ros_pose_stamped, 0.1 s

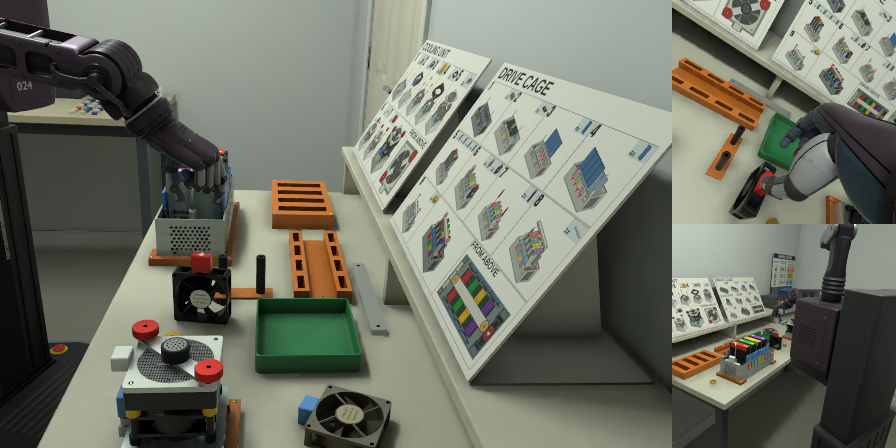R 639 -310 186, -3 14 -99, 98 21 0, 23, tips 12 15 104, 13 64 106, 5 37 62, -9 34 56, -19 34 49. Base. Camera 994 -1005 458, -20 91 -37, 97 24 6
pose: {position: {x: 0.6387, y: -0.3095, z: 0.1857}, orientation: {x: -0.628, y: -0.775, z: -0.045, w: 0.056}}
gripper: {position: 0.0232}
thumb: {thumb_x: 0.0122, thumb_y: 0.0145, thumb_z: 0.1043}
index: {index_x: 0.0130, index_y: 0.0638, index_z: 0.1055}
middle: {middle_x: 0.0048, middle_y: 0.0369, middle_z: 0.0624}
ring: {ring_x: -0.0085, ring_y: 0.0340, ring_z: 0.0555}
little: {little_x: -0.0185, little_y: 0.0338, little_z: 0.0491}
base: {forward: 0.0000, left: 0.0000, turn_left: 0.000}

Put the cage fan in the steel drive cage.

pose: {position: {x: 0.6483, y: -0.3295, z: 0.1537}, orientation: {x: -0.631, y: -0.771, z: -0.055, w: 0.067}}
gripper: {position: 0.0234}
thumb: {thumb_x: 0.0124, thumb_y: 0.0149, thumb_z: 0.1043}
index: {index_x: 0.0129, index_y: 0.0641, index_z: 0.1055}
middle: {middle_x: 0.0047, middle_y: 0.0371, middle_z: 0.0619}
ring: {ring_x: -0.0086, ring_y: 0.0341, ring_z: 0.0551}
little: {little_x: -0.0184, little_y: 0.0338, little_z: 0.0491}
base: {forward: 0.0001, left: 0.0000, turn_left: 0.000}
